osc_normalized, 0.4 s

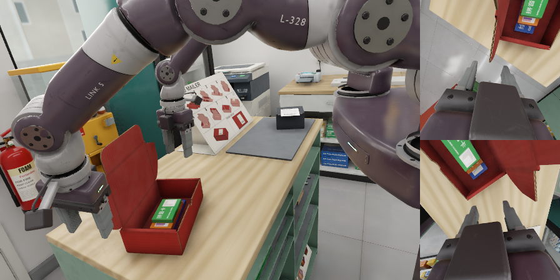R 566 -85 142, 6 2 -100, 93 -38 5, 57. L 640 233 140, 18 -20 -96, -98 -3 -18, 55. Base. Camera 304 557 432, 23 -90 -37, -97 -19 -14

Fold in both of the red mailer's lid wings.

[0.349, -0.251, -0.001, 0.185, -0.236, 0.595, -0.21, 0.002, -0.002, -0.001, 0.000, 0.000, 0.000, -0.18, 0.000, 0.000, 0.000]
